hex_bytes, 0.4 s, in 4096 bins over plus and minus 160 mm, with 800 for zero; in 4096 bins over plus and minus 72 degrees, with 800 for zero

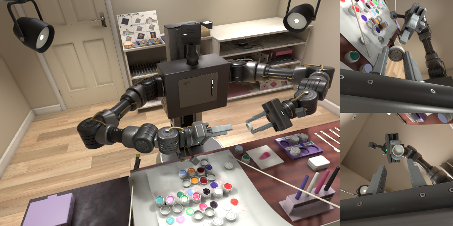R 158 475 562, 98 3 21, -15 82 56, 42. L 258 482 583, -94 27 -22, -35 -68 64, 30. Base. Camera 623, -5 57 82, 100 8 0

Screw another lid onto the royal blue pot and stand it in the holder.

7C58EF7077A78CE4669F16D67978DEA8457C7FDFD2800800800
